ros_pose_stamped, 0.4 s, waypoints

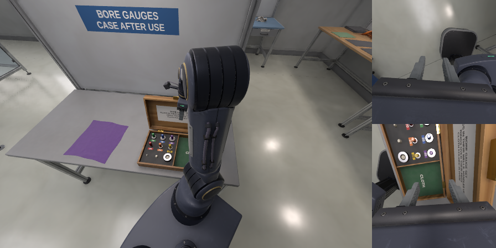R 329 -411 295, 11 6 -99, 48 -88 0, 62. L 240 363 353, 0 0 -100, -1 -100 0, 36. Base. Head -51 51. Camera 19 -58 790, 39 -49 -78, -78 -63 0
right_pose: {position: {x: 0.3288, y: -0.4113, z: 0.2950}, orientation: {x: -0.967, y: -0.245, z: -0.063, w: 0.015}}
right_gripper: {position: 0.0616}
left_pose: {position: {x: 0.2399, y: 0.3634, z: 0.3526}, orientation: {x: 1.000, y: -0.003, z: 0.000, w: 0.001}}
left_gripper: {position: 0.0364}
base: {forward: 0.0000, left: 0.0000, turn_left: 0.000}
head: {pan: -0.889, tilt: 0.896}

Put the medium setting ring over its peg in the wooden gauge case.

right_pose: {position: {x: 0.3456, y: -0.5537, z: 0.3278}, orientation: {x: -0.927, y: -0.364, z: -0.087, w: 0.031}}
left_pose: {position: {x: 0.2401, y: 0.3629, z: 0.3529}, orientation: {x: 1.000, y: -0.003, z: 0.000, w: 0.000}}
base: {forward: 0.0001, left: 0.0000, turn_left: 0.000}
